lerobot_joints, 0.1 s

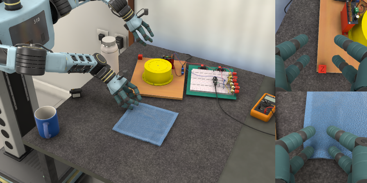R joints 99 2 -119 91 -137 64 17, 569 61 779, 76 7 -64, 10 -100 0, 15, tips 19 -16 131, 19 16 131, -19 19 132, -19 -20 132. L joints 119 100 -113 136 -123 76 -30, 447 406 876, 59 23 -78, 37 -93 0, 37, tips 19 26 131, 19 -27 131, -19 -27 131, -19 26 131. Torso joints 542. Camera 1095 -855 1627, -39 70 -60, 87 49 0
{"right_j1.pos": 99.3, "right_j2.pos": 2.2, "right_j3.pos": -119.0, "right_j4.pos": 91.1, "right_j5.pos": -137.0, "right_j6.pos": 63.9, "right_j7.pos": 16.5, "right_grip.pos": 14, "right_thumb_x.pos": 18.6, "right_thumb_y.pos": -15.7, "right_thumb_z.pos": 131.1, "right_index_x.pos": 18.6, "right_index_y.pos": 15.7, "right_index_z.pos": 131.5, "right_middle_x.pos": -18.6, "right_middle_y.pos": 19.2, "right_middle_z.pos": 131.7, "right_ring_x.pos": -18.6, "right_ring_y.pos": -19.9, "right_ring_z.pos": 131.8, "left_j1.pos": 118.8, "left_j2.pos": 100.1, "left_j3.pos": -113.0, "left_j4.pos": 135.5, "left_j5.pos": -122.9, "left_j6.pos": 76.3, "left_j7.pos": -30.1, "left_grip.pos": 33, "left_thumb_x.pos": 18.6, "left_thumb_y.pos": 26.4, "left_thumb_z.pos": 130.6, "left_index_x.pos": 18.6, "left_index_y.pos": -26.6, "left_index_z.pos": 131.3, "left_middle_x.pos": -18.6, "left_middle_y.pos": -26.6, "left_middle_z.pos": 131.3, "left_ring_x.pos": -18.6, "left_ring_y.pos": 26.3, "left_ring_z.pos": 131.1, "t1.pos": 541.9}

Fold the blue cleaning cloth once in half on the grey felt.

{"right_j1.pos": 99.2, "right_j2.pos": 2.1, "right_j3.pos": -119.1, "right_j4.pos": 90.9, "right_j5.pos": -137.0, "right_j6.pos": 63.8, "right_j7.pos": 16.5, "right_grip.pos": 5, "right_thumb_x.pos": 18.6, "right_thumb_y.pos": -10.7, "right_thumb_z.pos": 131.2, "right_index_x.pos": 18.6, "right_index_y.pos": 9.7, "right_index_z.pos": 131.5, "right_middle_x.pos": -18.6, "right_middle_y.pos": 12.2, "right_middle_z.pos": 130.7, "right_ring_x.pos": -18.6, "right_ring_y.pos": -12.9, "right_ring_z.pos": 130.8, "left_j1.pos": 118.8, "left_j2.pos": 100.0, "left_j3.pos": -113.0, "left_j4.pos": 135.5, "left_j5.pos": -122.9, "left_j6.pos": 76.3, "left_j7.pos": -30.1, "left_grip.pos": 33, "left_thumb_x.pos": 18.6, "left_thumb_y.pos": 26.7, "left_thumb_z.pos": 130.7, "left_index_x.pos": 18.6, "left_index_y.pos": -26.8, "left_index_z.pos": 130.6, "left_middle_x.pos": -18.6, "left_middle_y.pos": -26.8, "left_middle_z.pos": 130.6, "left_ring_x.pos": -18.6, "left_ring_y.pos": 25.8, "left_ring_z.pos": 130.5, "t1.pos": 541.8}
